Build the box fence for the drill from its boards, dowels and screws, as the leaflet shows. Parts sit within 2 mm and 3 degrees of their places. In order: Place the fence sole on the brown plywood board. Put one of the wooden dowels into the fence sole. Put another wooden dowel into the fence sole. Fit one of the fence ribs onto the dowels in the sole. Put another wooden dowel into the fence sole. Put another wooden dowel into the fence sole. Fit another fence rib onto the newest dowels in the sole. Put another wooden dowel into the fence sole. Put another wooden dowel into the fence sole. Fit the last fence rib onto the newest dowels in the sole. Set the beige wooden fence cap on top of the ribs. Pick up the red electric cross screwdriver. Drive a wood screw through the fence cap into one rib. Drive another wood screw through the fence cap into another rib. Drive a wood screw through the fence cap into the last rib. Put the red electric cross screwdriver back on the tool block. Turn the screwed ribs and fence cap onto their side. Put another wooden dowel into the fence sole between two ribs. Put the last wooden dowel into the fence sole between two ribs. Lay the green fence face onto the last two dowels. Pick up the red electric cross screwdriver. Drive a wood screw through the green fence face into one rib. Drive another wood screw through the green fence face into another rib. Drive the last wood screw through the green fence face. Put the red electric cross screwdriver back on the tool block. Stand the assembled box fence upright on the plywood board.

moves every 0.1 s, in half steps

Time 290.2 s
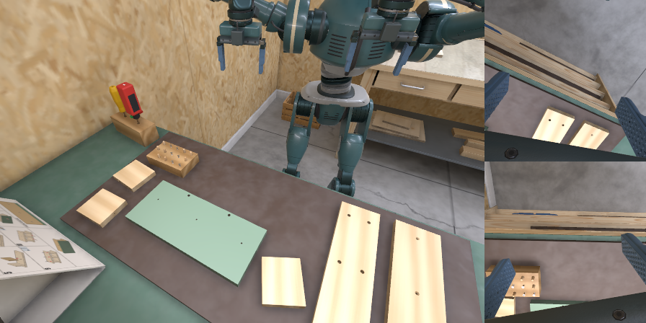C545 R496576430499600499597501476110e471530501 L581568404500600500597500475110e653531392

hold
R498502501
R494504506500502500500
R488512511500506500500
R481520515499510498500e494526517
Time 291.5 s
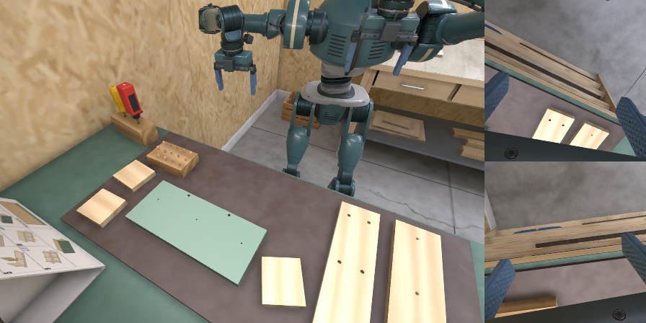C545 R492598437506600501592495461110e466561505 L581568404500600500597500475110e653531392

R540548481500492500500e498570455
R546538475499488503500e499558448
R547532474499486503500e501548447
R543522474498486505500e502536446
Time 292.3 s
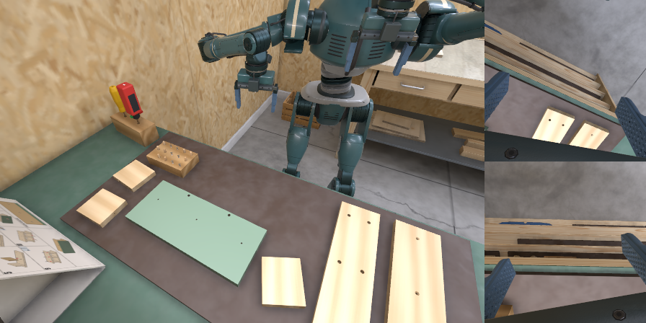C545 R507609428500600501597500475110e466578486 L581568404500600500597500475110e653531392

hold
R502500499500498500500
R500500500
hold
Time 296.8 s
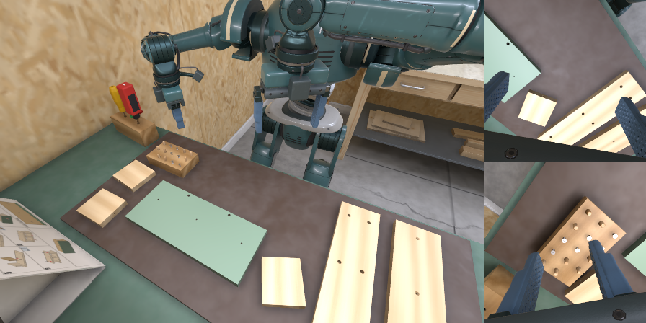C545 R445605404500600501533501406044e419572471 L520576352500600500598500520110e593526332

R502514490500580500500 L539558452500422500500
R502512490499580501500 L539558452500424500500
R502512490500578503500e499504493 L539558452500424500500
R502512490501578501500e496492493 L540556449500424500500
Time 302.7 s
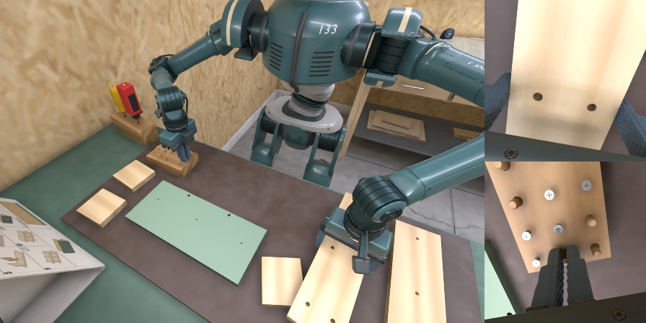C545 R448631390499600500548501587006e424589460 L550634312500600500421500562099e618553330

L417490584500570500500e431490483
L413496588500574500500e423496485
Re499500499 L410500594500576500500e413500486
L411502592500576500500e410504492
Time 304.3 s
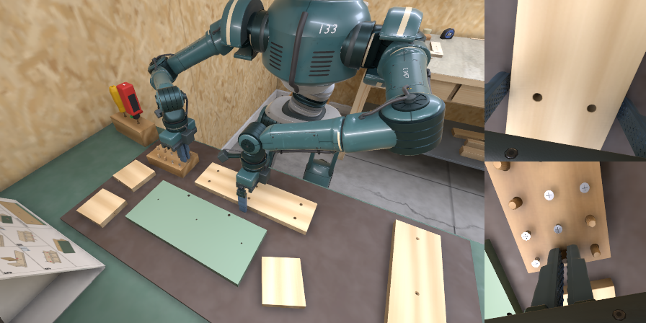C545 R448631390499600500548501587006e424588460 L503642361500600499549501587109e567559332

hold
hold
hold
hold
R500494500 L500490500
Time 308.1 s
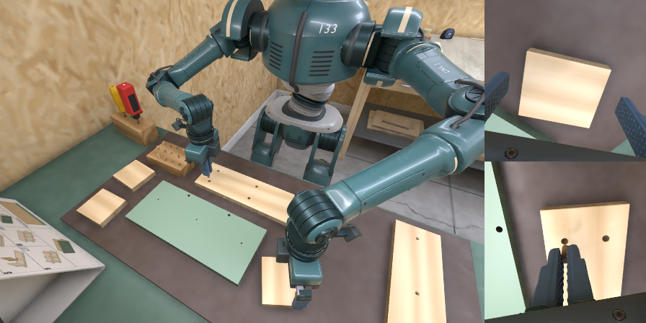C545 R468628371500600500535501594006e430590433 L521629299500600500495500400109e588553327

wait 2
R500502500
R500504500
R499508499
R499510499
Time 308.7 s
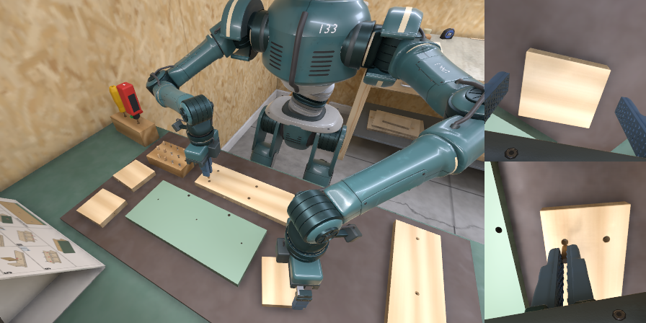C545 R468629371499600500535501594006e430590434 L521629299500600500494500400109e588553327

R500512500500502500500
R500514500
R500514500
R500512500
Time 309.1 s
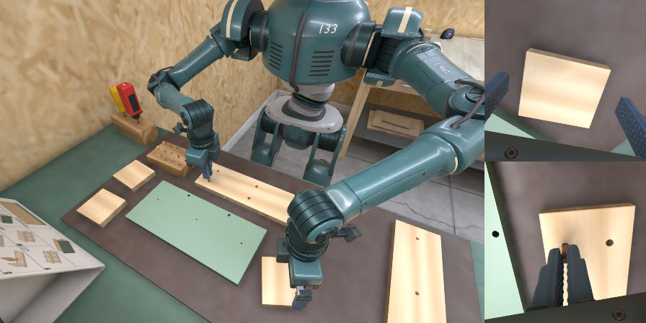C545 R468631371500600500536501593006e430591434 L521629299500600500494500400109e588553327

R500514500500502500500
R500518500
R499524501
R499530501
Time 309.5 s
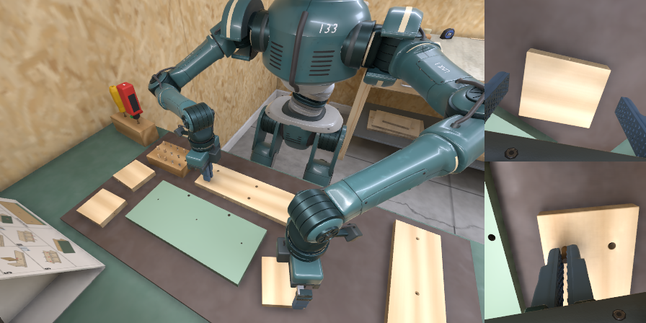C545 R468634371499600499537501593006e431592435 L521629299500600500494500400109e588553327

R499530501501502499500
R499530501
hold
hold
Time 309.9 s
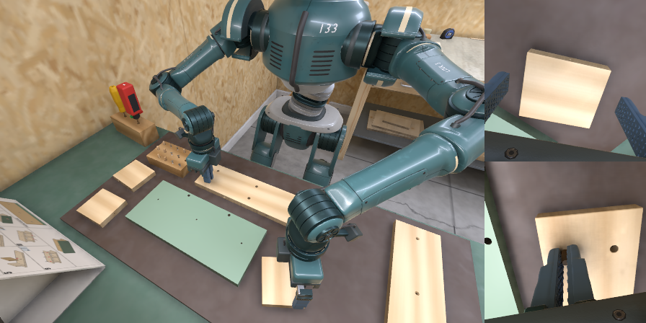C545 R468636371500600499537501593006e431592435 L522629299500600500494500400109e588553327

hold
R499514501501500501514
R499506501
R500494497
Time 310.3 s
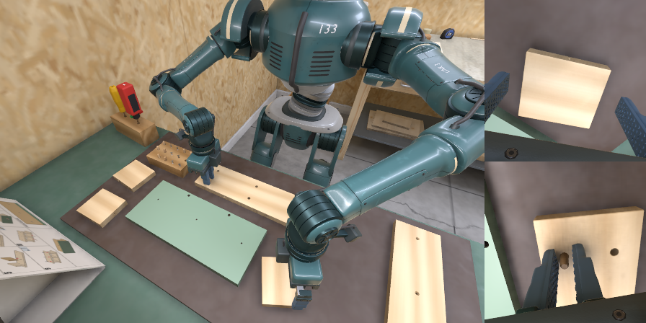C545 R468637371499600500537500593020e431593435 L521630299500600500494500400109e588553327

R500492497
hold
R500494500
R499482501
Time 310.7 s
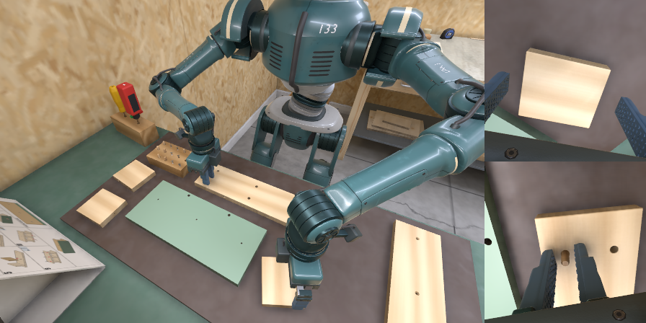C545 R468636371499600500537500593020e431592435 L521629299500600500494500400109e588553327

R494468506
R482464525
R469466549501504499500
R451472574501510499500
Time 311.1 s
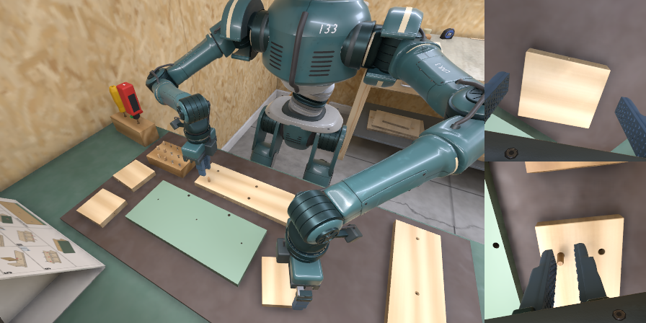C545 R466629374499600500538501593020e428589439 L521629299500600500494500400109e588553327

R444480586500514500500
R447486581500514500500
R456488567500510500500
R469492546501506499500
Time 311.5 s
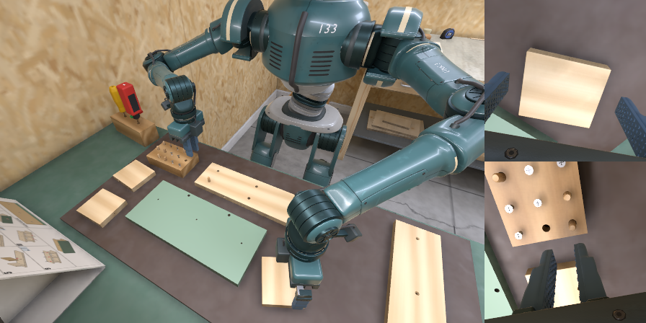C545 R455625391500600499546501589020e422582459 L521629299500600500494500400109e588553327

R481496529503504500500
R491498514
hold
R500500500
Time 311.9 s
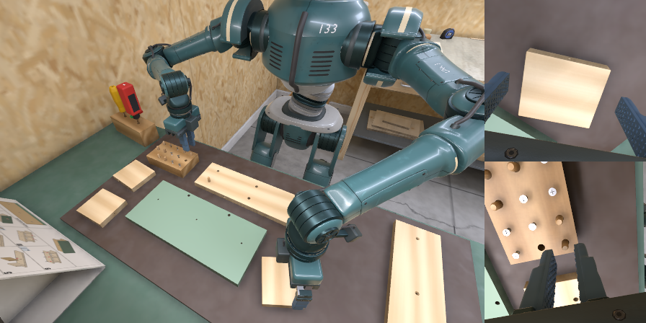C545 R451624396500600500548500588020e421580464 L521629299500600500494500400109e588553327

hold
hold
R500504500 L500506500
R500510500 L500514500
R501520499497502500500 L499526501
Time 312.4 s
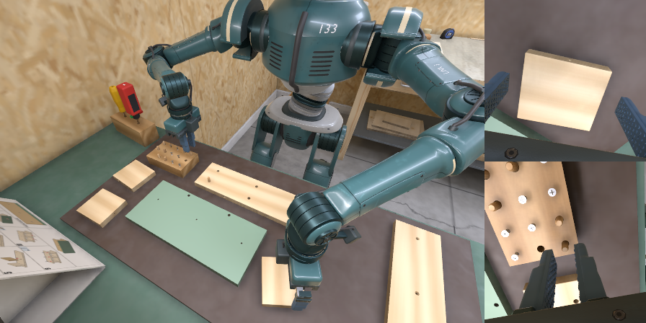C545 R451626396499600500548500588020e421580464 L521631299500600500494500400109e588554327

R501528499 L497536500
R500528500500500500500 L499542499
R500526500 L500542500
L500532500
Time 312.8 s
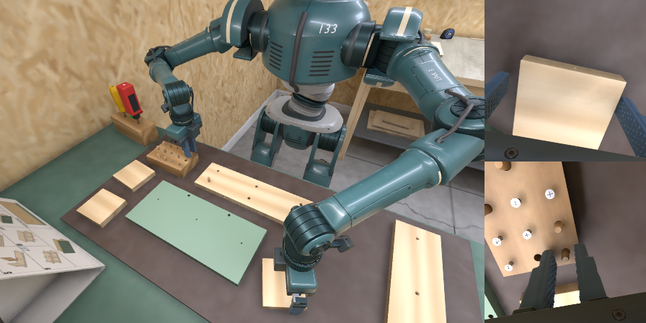C545 R451631396499600500549500587020e422582465 L521640299500600500494500400110e586558327

R500506500 L500522500
L500512500
L500506503
hold
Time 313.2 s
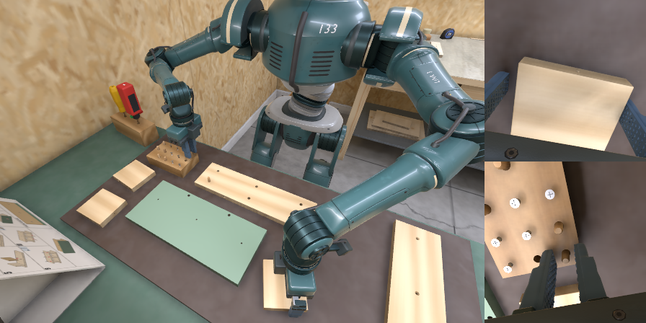C545 R451632396499600500549501587020e422582465 L521642298500600500494500400110e586560327

R500498500500500500480 L500500503501500501476
hold
R500500500
hold
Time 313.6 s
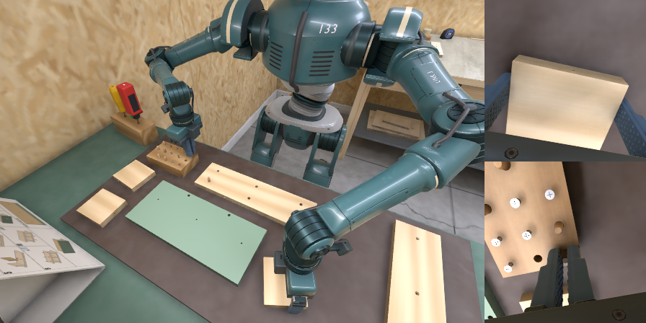C545 R451631396499600500549501587006e422582465 L521642299499600500495500400099e586560327

hold
hold
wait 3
R500496500 L500490500
R500488500 L500474500
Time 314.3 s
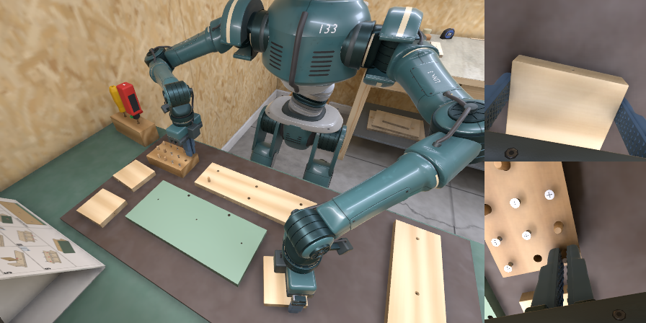C545 R451631396499600500549500587006e422582465 L521641299500600500494500400099e586560327

R500474500 L499444499
R501466499 L499420499
R512468492500496500500 L498410504500506503500
R527476482500490500500 L497414508500514506500
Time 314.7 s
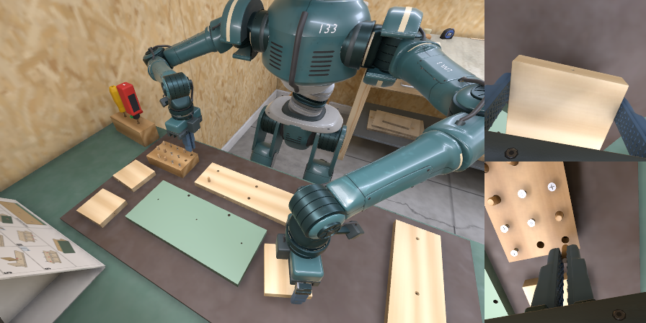C545 R453625395499600500547501588006e421581463 L521624299498600500491500400099e589552327

R556494463500482500500 L493428515498526513500
R579512450500474500500e519536410 L488446522498538518500
R583518448500472500500 L486470529498550524500
R573516455500476500500 L485486536498558527500
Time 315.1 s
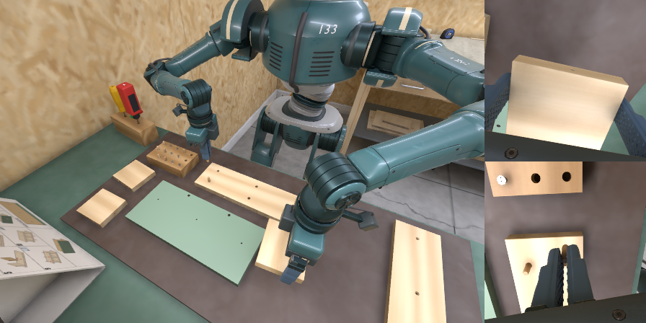C545 R468626385499600500530500595006e425587447 L518615304484599501462495408099e597548327

R552512467500482500500 L482494542498564530500
R530508480500490500500 L480496543496566531500e538520502
R513504490499496499500 L483498543496566531500e537520504
L485498545496564531500
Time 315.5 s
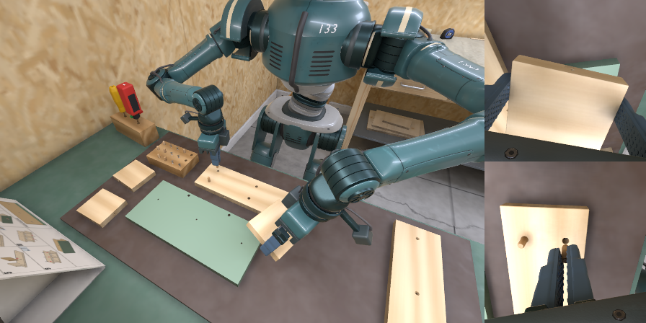C545 R474628381499600500524500597006e429590438 L515614313467594510429482431099e606552327

L483498543492564532500
L485498542488562534500
L485496542483560538500
L485496542479556539500
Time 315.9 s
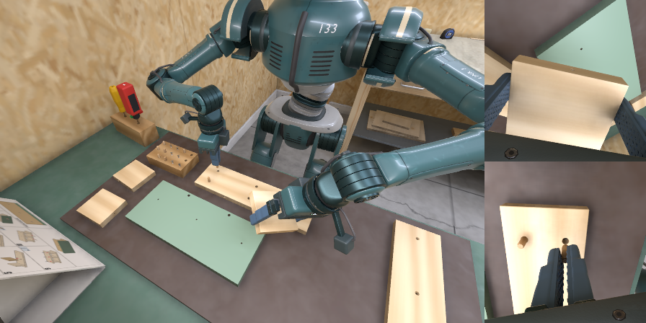C545 R474628382500600500524500597006e429590439 L511613323449583522414454476099e612559329

L485496542475552543500
L483496541471550544500
L483494541471550544500
L483494543471550544500
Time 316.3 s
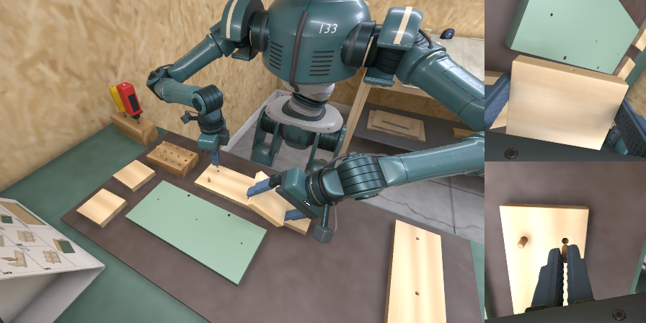C545 R474628382500600500524500597006e429590439 L508612332433569528433428518099e618566331

L486494543470548547500
L486494543469546546500
L486494541466544546500
L485494542463540549500
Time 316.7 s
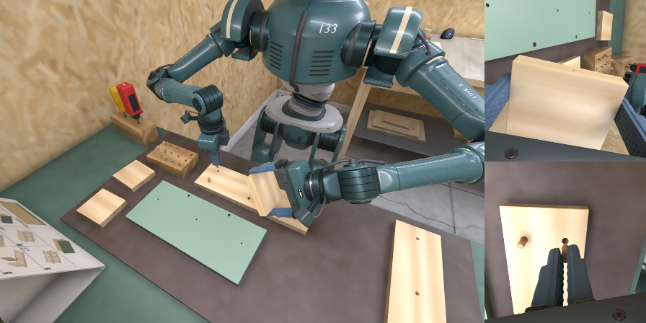C545 R474628382500600500524500597006e429590439 L505611341423552537471420553099e621575334

L486494543459532550500
L488494542456526553500
L488494539455522554500
L486494541455522554500
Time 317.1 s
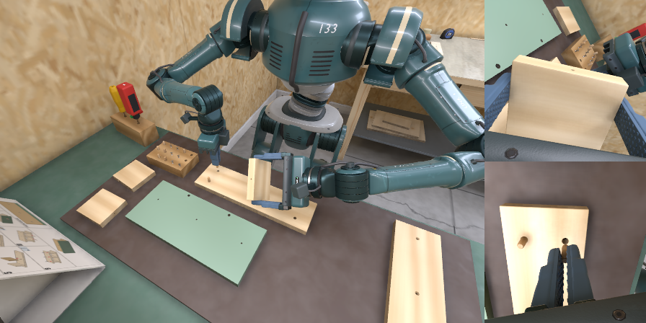C545 R474628382500600500524500597006e429590439 L502609350414532539512438578099e624586340

L485492542455520554500
L488492542456520555500
L489494544455520557500
L490496542456518553500
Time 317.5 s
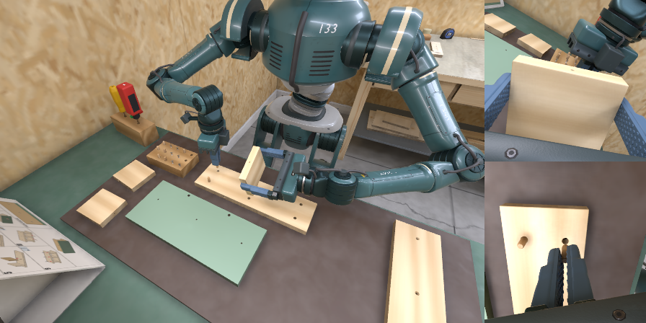C545 R474628382500600500524500597006e429590439 L499608358411510544541477588099e623601349

L492508535463514543500
L495520524474510530500
L498516513488506517500
L498506504496502507500
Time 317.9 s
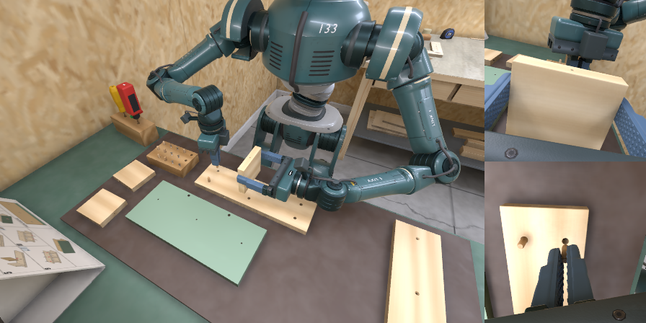C545 R474628382500600500524500597006e429590439 L499610362413500549549499587099e619611357

hold
hold
R500504500
R500508500
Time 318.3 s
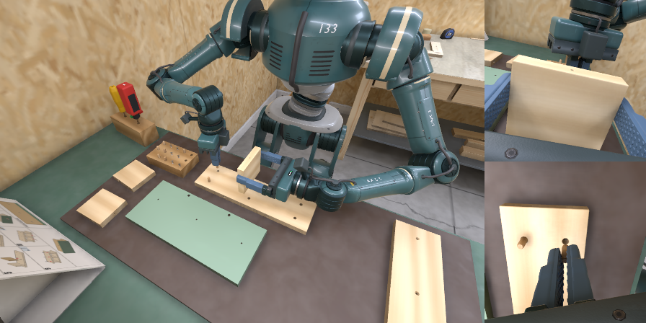C545 R474628382500600500524500597006e429590439 L498611363413500549549500587099e619611357

R500512500
R500514500
R500516500
R500514500500502500500
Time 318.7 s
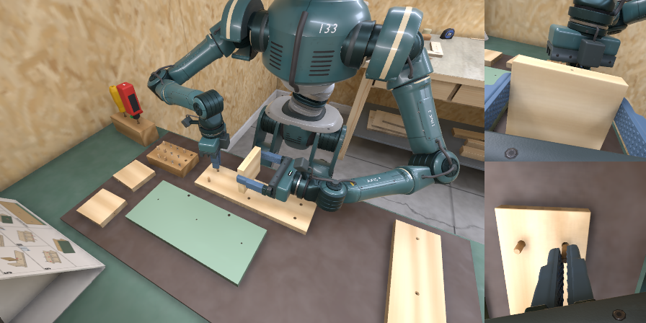C545 R474632382500600500524500597006e429591439 L498611363413500549549500587099e619611357

R500516500
R500518500
R500522500500502500500
R500528500 L500500500
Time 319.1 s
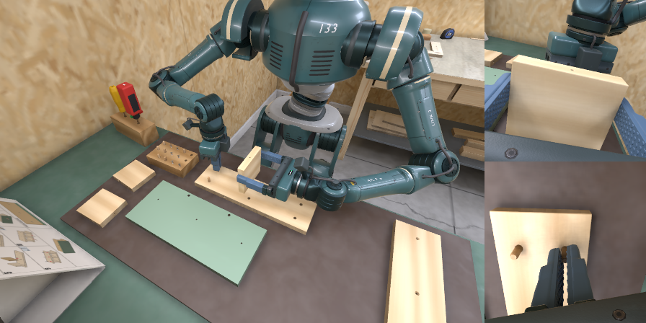C545 R474634381500600499525501597006e429592440 L499611363413500549549501587099e619611357

R500530500
R500530500500502500500
R500528500
hold
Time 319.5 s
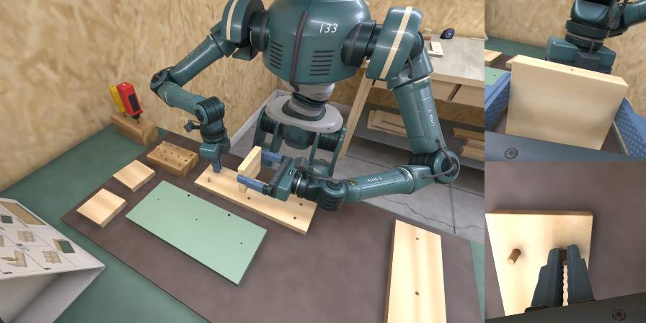C545 R474636381499600499526501597006e430593441 L499611363413500549549501587099e619611357

hold
hold
R499512501501500499514
R500504500
R499496499
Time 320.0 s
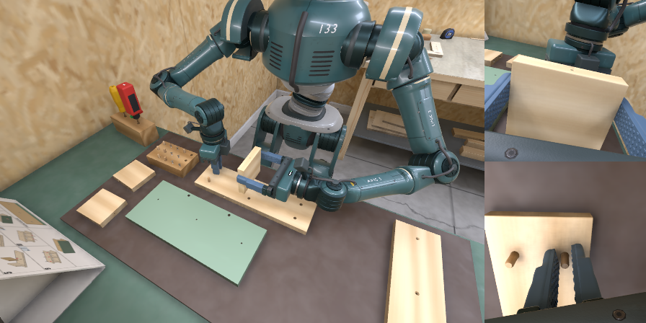C545 R474637382500600500526500597020e430594441 L499611363413500549549500587099e619611357

hold
R500496500
R500494500 L499500501
R500476500500498500500 L486502508
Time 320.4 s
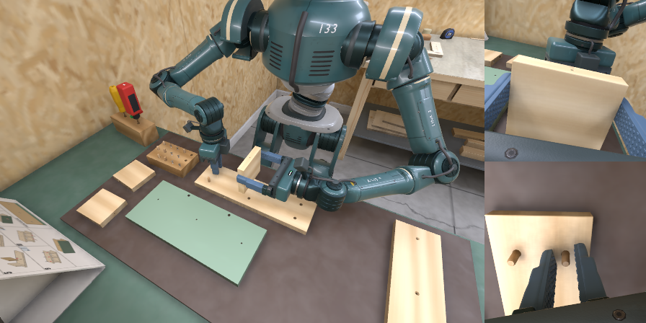C545 R474636381500600500526500597020e430593441 L498611363413500549549500587099e619611357

R499454501500496500500 L470506518
R493430501e482462484 L444512531
R484416504e469430485 L424516542
R470414503501498501500e462408495 L417514546
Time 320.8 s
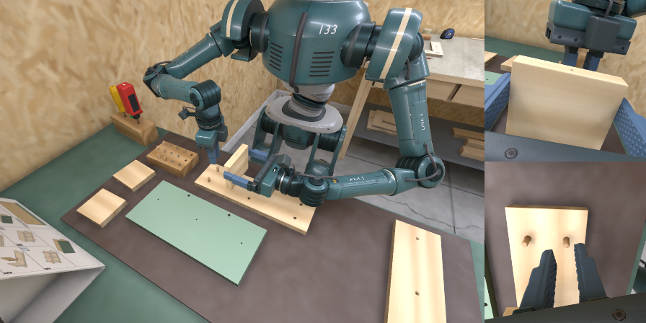C545 R473622382500600499524501597020e426585438 L488613369413500549549500587099e610615357

R459418503e469416508 L421510542
R453430500e477434516 L433506536
R453446497e481444521 L447502531
R463466499e487462518 L464502520
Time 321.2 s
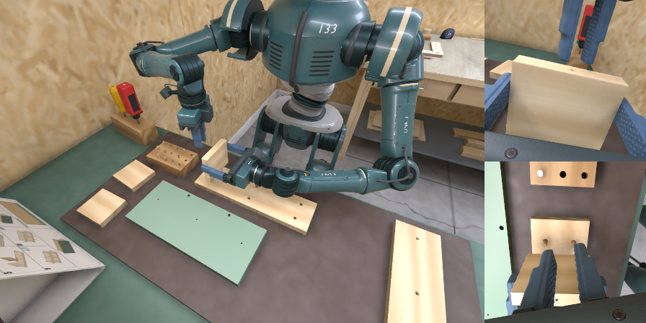C545 R463607382500600500524500597020e420569441 L473614377413500549549500587099e596617358

R476480498 L480500511
R489490500 L491500505
hold
R500500500
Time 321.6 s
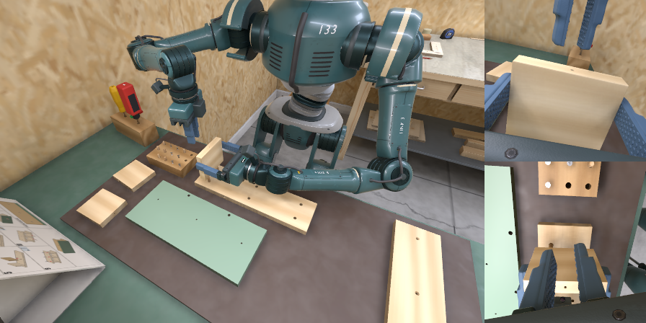C545 R460604382500600500524500597020e419567442 L470614379413500549549500587099e594617358

hold
R501502499500500500494
R506502497 L501502499
R513502493 L501504499
R523504486 L500508497503500500500
